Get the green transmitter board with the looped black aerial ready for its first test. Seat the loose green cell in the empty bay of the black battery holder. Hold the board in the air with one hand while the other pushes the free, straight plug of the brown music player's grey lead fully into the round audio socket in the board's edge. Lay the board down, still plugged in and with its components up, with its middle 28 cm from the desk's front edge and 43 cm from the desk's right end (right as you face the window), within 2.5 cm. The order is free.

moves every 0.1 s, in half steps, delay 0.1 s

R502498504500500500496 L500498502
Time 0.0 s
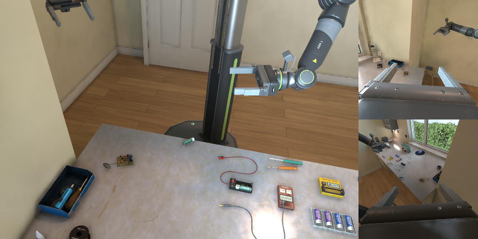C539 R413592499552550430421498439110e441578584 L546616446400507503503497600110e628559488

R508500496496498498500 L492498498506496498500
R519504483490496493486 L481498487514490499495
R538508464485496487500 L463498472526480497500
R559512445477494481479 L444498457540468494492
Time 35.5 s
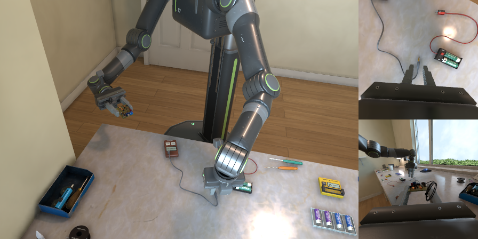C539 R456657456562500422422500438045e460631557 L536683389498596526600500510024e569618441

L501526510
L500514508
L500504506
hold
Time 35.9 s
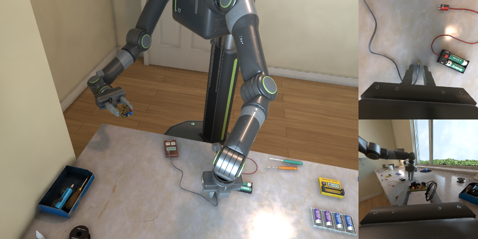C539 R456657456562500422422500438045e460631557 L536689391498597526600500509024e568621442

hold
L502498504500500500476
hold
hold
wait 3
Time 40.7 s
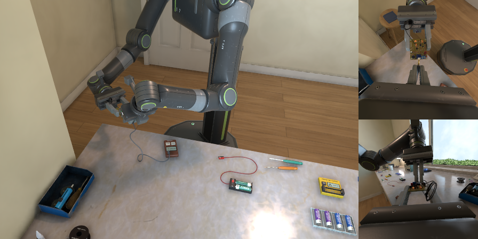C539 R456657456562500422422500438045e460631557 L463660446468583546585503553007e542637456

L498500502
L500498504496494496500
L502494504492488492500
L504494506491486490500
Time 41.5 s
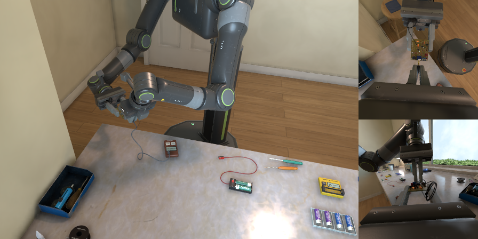C539 R456657456562500422422500438045e460631557 L463659447471588537579500561007e540638457

hold
hold
L502498502
hold
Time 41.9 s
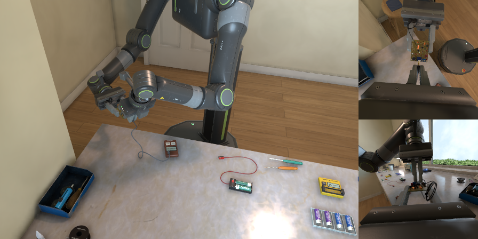C539 R456657456562500422422500438045e460631557 L463659448471589536578500562007e539639458

L498498506
L493496512
L493494514
L493494514
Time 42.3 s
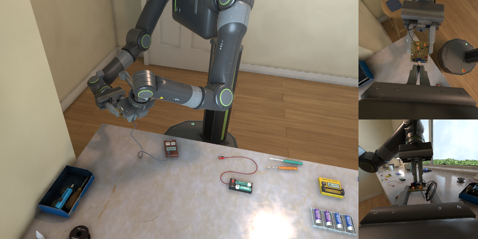C539 R456657456562500422422500438045e460631557 L462659448471589536578500562007e539639458

L493494514
L491494514
hold
hold
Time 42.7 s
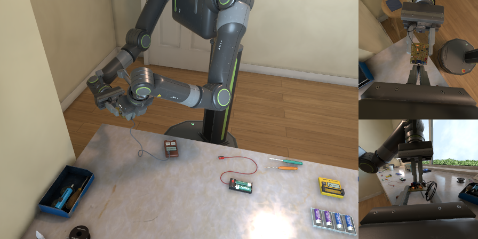C539 R455657457563500422422500437045e460631557 L461658450472589535578500563007e537639460

L500496504
L504498500
L506498496
L506498496
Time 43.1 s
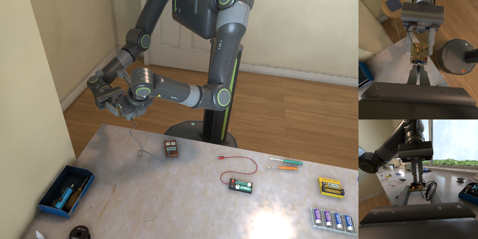C539 R456657457562500422422500438045e460631557 L462658450472589535578500562007e537639459

hold
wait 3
R502496506500500500523 L500498504
hold
R502496506
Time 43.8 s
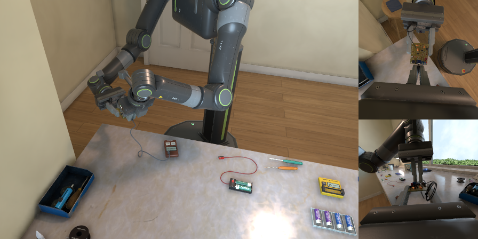C539 R456657456562501422422500438045e460631557 L462658449471589536578500562007e538639459

hold
hold
hold
R500496506 L502498502
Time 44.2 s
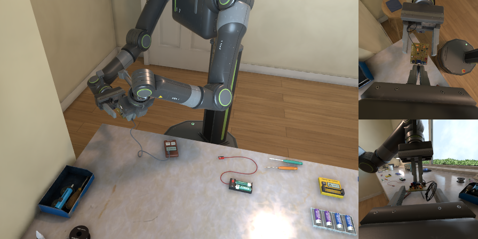C539 R456657456562501422422500438068e460631557 L462658449471589536578500562007e538639459

R491496518 L508496494
R480496535 L517494485
R465496552 L528492469500498500500
R457496562 L538494456500494498500
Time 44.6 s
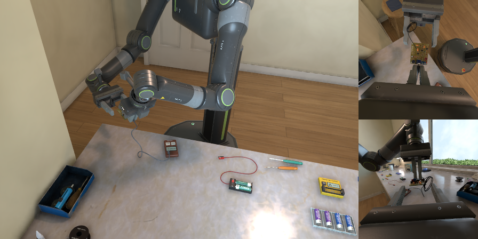C539 R452657461562501422422500438068e460634560 L464658446471589536578500562007e540638457

R463498556 L549498450498480498500
R474498541 L557504451496464496500
R489496521 L565510451496448494500
L567514451498436492500
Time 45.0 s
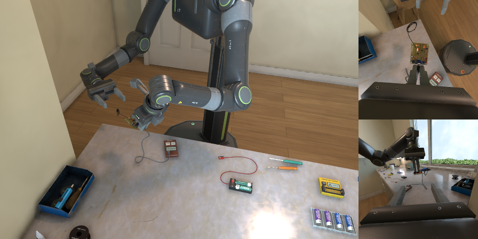C539 R444657471562501422422500438068e458639567 L476659435467590528564499577007e553634451

R502496504 L569516451498432492500
L569518449496434492500
L571518450497436490500
L573518452497440490500
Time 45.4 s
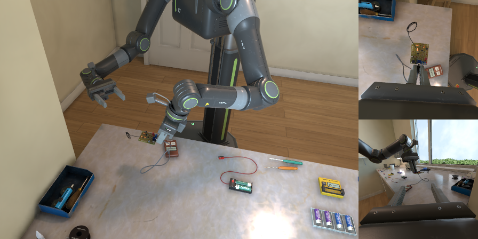C539 R445657471562501422422500438068e457639568 L491663423464593508517498598007e574629449

R502498502 L576522454496448492500
L580526456498456492500
L582532454500466492500
L582534456500476494500
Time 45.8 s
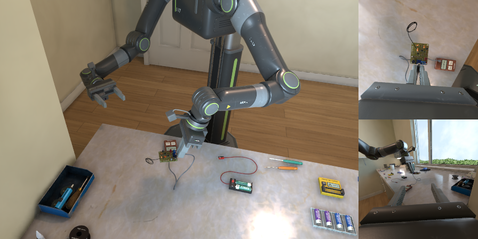C539 R445657471562501422422500438068e457639568 L508669412470595494479499598007e589621449

L580536456500482494500
L570536456500486494500
L545536450500490496500
L519534447500494496500
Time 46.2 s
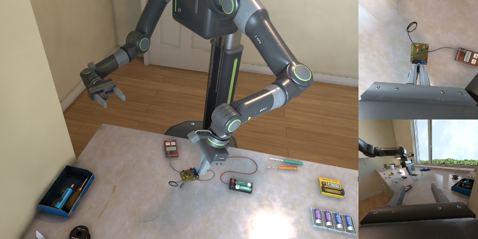C539 R445657471562501422422500438068e457639568 L525677402475596492467499594007e597615450

L501534450
L492534460498500500500
L493524476
L497512490
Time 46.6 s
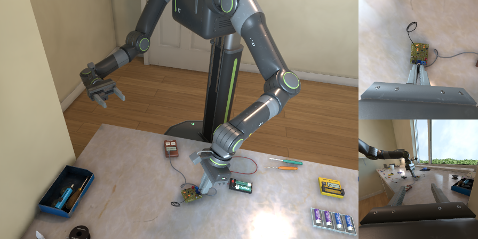C539 R444657471562501422422500438068e457639568 L525685391476597492465499594007e589621449

L500504500
hold
L500498502
hold
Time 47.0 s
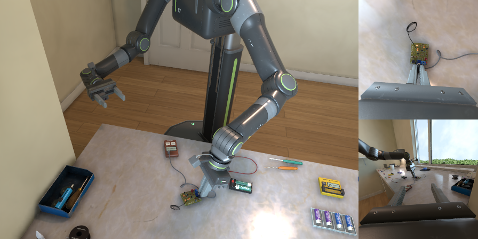C539 R445657471562501422422500438068e457639568 L525687390476597491465500594007e587623449

hold
hold
L502504504
L502510504500500500515
hold
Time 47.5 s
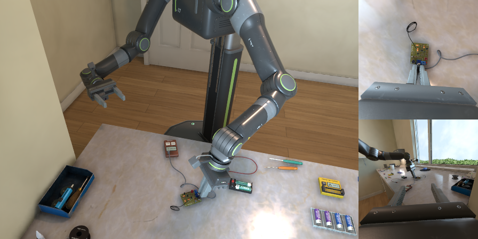C539 R445657471562501422422500438068e457639568 L525688390476597491465500594007e586623450

hold
L500498502
hold
hold
L502496502
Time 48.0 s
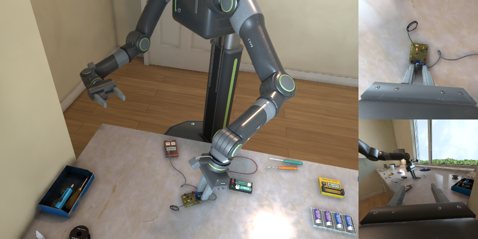C539 R445657471562501422422500438068e457639568 L525688390476597491465500594022e586624450

L502486502
L500474504498500500503
L495460510494506498500
L493454520490516493510
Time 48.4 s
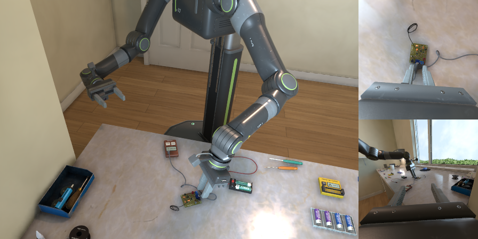C539 R445657471562501422422500438068e457639568 L524685391476597490466501594022e587622449

L486468537481530487500
L477488551471544482509
L471496559467552480500
L471496563469556480509
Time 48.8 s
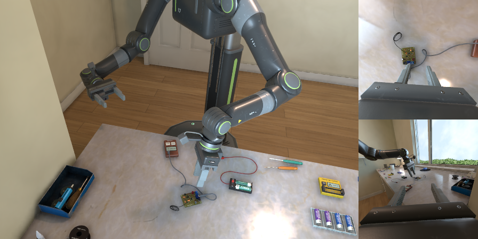C539 R445657471562500422422500438068e457639568 L520680399483596479493520598041e591622451

L469496566475558479500
L468496570479558479509
L466496570483558479500
L466498570485560477508
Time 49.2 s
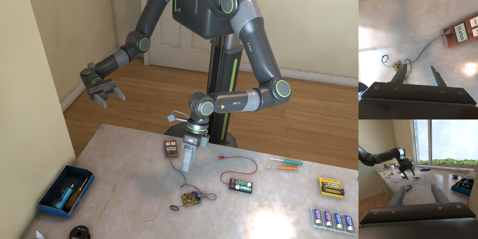C539 R445657471562501422422500438068e457639568 L513679414486594468540535585059e588633460

L466498570487560473500
L466498572487558471504
L468498570490556467500
L473496567490554463500
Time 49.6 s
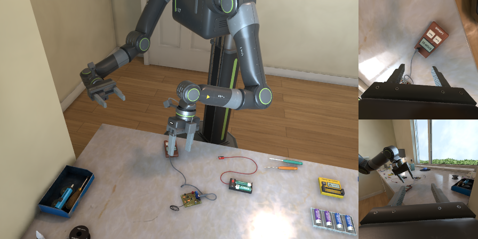C539 R445657471562501422422500438068e457639568 L505679429490593464579529554071e578647472

L475496565488552461500
L475496559488546461500
L482498545492534470500
L491498528493522480500
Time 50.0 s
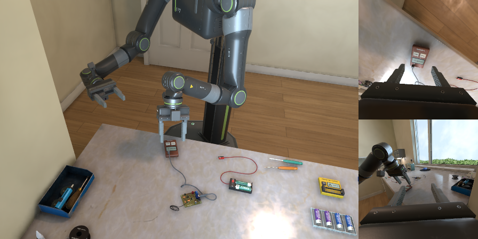C539 R444657471562500422422500438068e457639568 L499678442502591459598507519071e560658491

L497498512497512490500
L500498504
hold
hold
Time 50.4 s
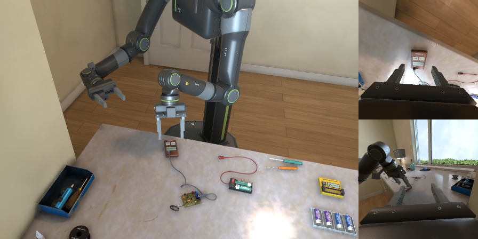C539 R445657471562501422422500438068e457639568 L499678445505590457599500511071e555660498

L500520494498498500500
L503542484498496498500
L503544482
L503534486
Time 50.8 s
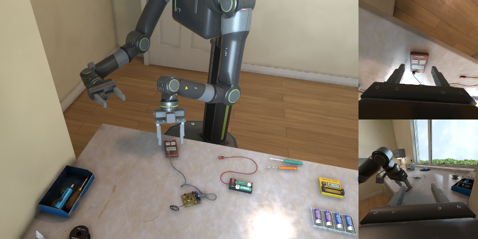C539 R445657471562500422422500438068e457639568 L499685442507590456599499513071e556660498

L502518494
hold
hold
L500498502500500500460
L500498502500500500460
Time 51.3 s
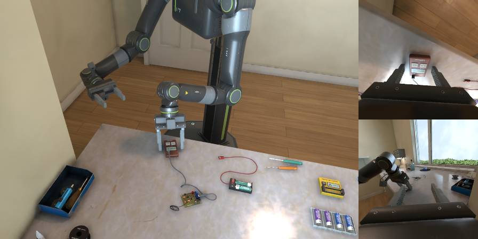C539 R445657471562500422422500438068e457639568 L499688441506590456599499513071e557660498

L502498502500500500460
hold
L502498502500500502460
L500498502500500502460
L500498502498500500490
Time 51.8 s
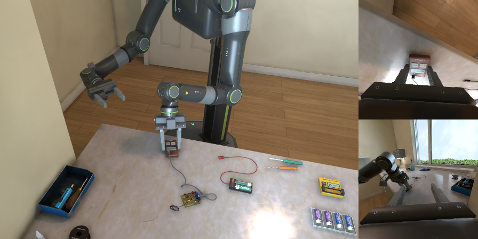C539 R445657471562501422422500438068e457639568 L499688440506590457599500513048e558660497

L500498502500500500490
L500498502500500500490
hold
hold
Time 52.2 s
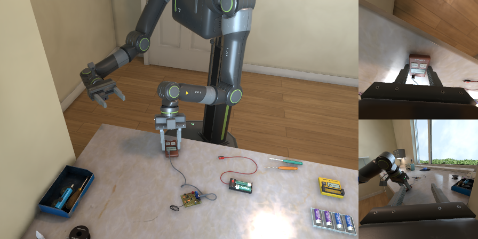C539 R445657471562501422422500438068e457639568 L499688440506590456599500513047e558660498

hold
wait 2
L500484502
L502468502
L506450498
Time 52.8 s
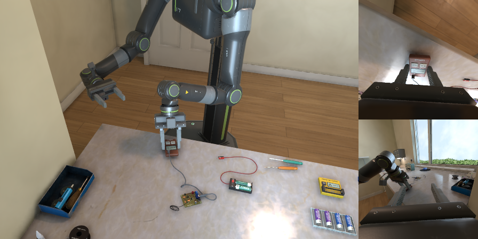C539 R445657471562501422422500438068e457639568 L499686440506590456599500513047e557660497

L512438491500502500500
L535448474500504500500
L558466455500506500500
L573478442500508500500
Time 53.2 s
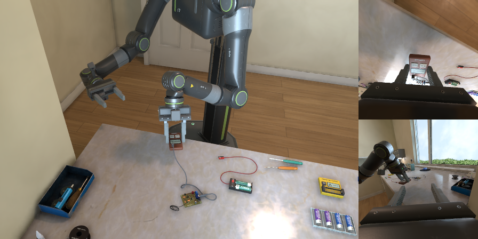C539 R444657471562500422422500438068e457639568 L505675436505590456599500511047e561657488

L579482436500510500500
L581484436500510500500
L581482436500510500500
L581484434500510500500
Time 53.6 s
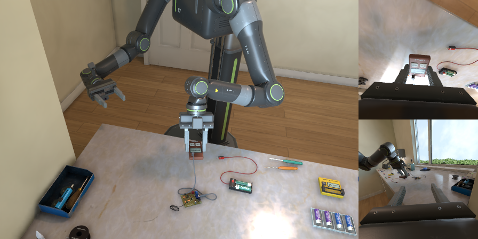C539 R445657471562501422422500438068e457639568 L522672421502590456600500504047e587641468

L580486432500508500500
L576488430500508500500
L574492426500510500500
L574494424498510500500
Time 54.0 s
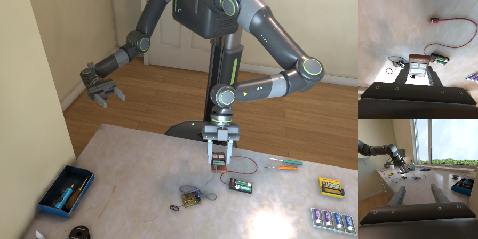C539 R445657471562501422422500438068e457639568 L540670406499590457600500497047e607612455

L574496426498510500500
L575498436500510500500
L581500448498510500500
L586504464498510500500
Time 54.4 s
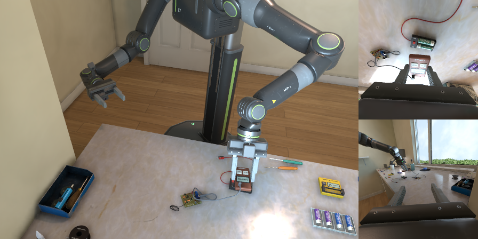C539 R445657471562501422422500438068e457639568 L556670390496590457599500489047e613590451

L591508481498510500500
L596512497498510500500
L600516509498510500500
L591518513500508500500
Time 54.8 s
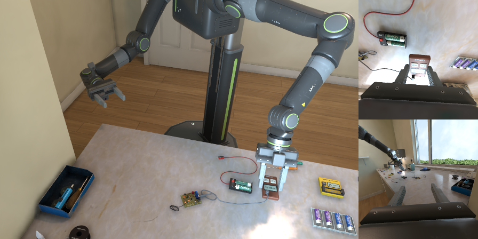C539 R445657471562500422422500438068e457639568 L577673386492590456598500481047e616576452

L577520512500506500500
L548528508
L520536507
L504540504
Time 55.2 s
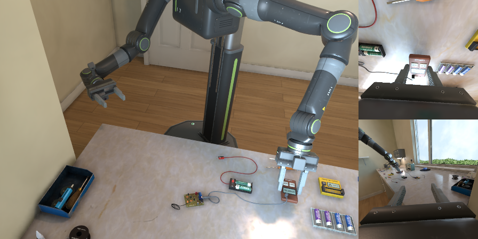C539 R445657471562501422422500438068e457639568 L591680387490590457597500477047e621576456

L500538504
L498528504
L498518504498500500521
hold
